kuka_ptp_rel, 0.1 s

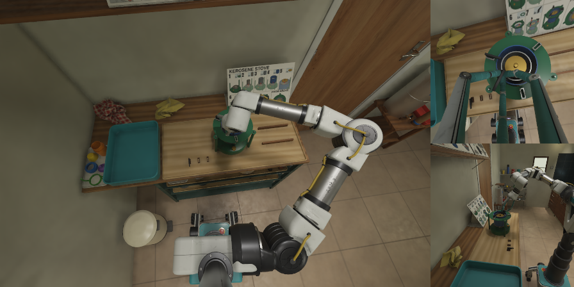R joints 121 40 -107 112 -98 71 20, 573 -80 259, 50 6 -86, -51 -79 -35, 1, tips 0 -10 199, 4 4 199, -4 4 198. Torso joints 339. Base. Camera 79 -8 1044, 44 -1 -90, -3 -100 0

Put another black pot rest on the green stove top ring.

PTP_REL {A1 -0.28, A2 2.10, A3 -0.38, A4 -1.20, A5 -0.32, A6 -0.67, A7 -0.20}
GRIP(12.9)
